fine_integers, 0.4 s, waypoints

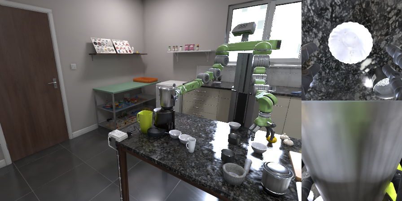R 882 -50 296, 90 42 -10, 42 -91 0, 115, tips 18 -65 147, 18 66 148, -18 63 147, -18 -62 147. L 521 505 104, 0 0 -100, 89 -45 0, 106, tips 18 61 147, 18 -60 147, -18 -61 147, -18 61 147. Base. Camera 1585 983 628, -45 -85 -27, -88 47 -1
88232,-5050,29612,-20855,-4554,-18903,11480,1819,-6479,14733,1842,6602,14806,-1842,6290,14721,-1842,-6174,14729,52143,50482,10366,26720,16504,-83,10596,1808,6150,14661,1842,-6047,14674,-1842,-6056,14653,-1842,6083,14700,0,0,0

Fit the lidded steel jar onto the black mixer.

88173,-5018,28664,-20837,-4554,-18927,10026,1839,-4034,14974,1842,3101,15106,-1842,2275,14717,-1842,-2400,14724,52080,50471,10411,26716,16501,-80,10653,1812,6166,14657,1842,-6080,14668,-1842,-6089,14647,-1842,6118,14693,-4,17,2
